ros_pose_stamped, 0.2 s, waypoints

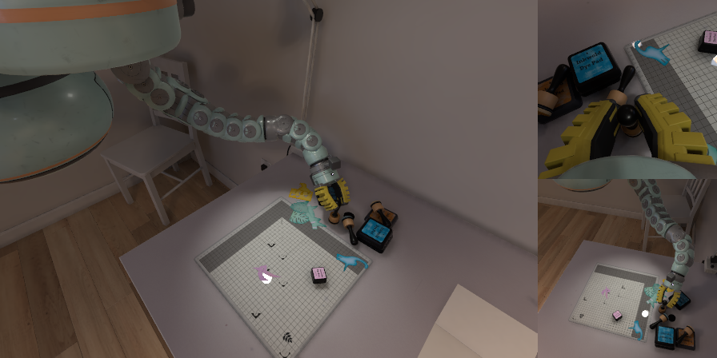R 511 -476 74, -20 -75 -63, -97 26 1, 17. Camera 48 -697 585, 51 56 -66, 72 -69 -2
pose: {position: {x: 0.5110, y: -0.4765, z: 0.0744}, orientation: {x: 0.552, y: -0.715, z: 0.259, w: 0.342}}
gripper: {position: 0.0165}

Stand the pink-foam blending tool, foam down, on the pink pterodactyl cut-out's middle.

pose: {position: {x: 0.5110, y: -0.4765, z: 0.0834}, orientation: {x: 0.552, y: -0.715, z: 0.260, w: 0.342}}
gripper: {position: 0.0121}
